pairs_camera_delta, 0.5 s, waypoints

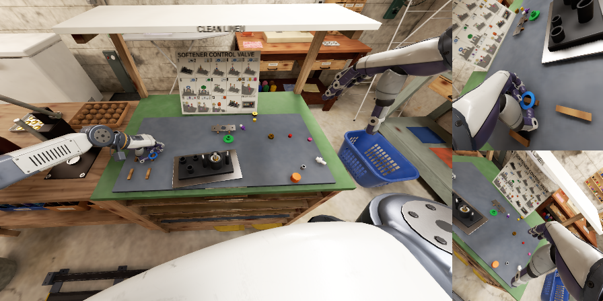R 256 -86 316, 0 61 79, -31 -76 58, 96, tips 15 -12 123, 21 106 124, 4 106 125, -13 107 122, -28 104 102. L -317 26 663, 0 61 79, -73 54 -41, 21, tips 16 -21 107, 17 -70 108, 6 -43 74, -10 -40 66, -21 -39 60. Base. Head -18 53. Camera 1394, 0 -61 -79

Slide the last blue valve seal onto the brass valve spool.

L: position x=+5 y=-10 z=-15 grip=-17 thumb thumb_x=+1 thumb_y=-4 thumb_z=-2 index index_x=+1 index_y=+4 index_z=-2 middle middle_x=+0 middle_y=+0 middle_z=-5 ring ring_x=+0 ring_y=+0 ring_z=-5 little little_x=+1 little_y=+0 little_z=-4
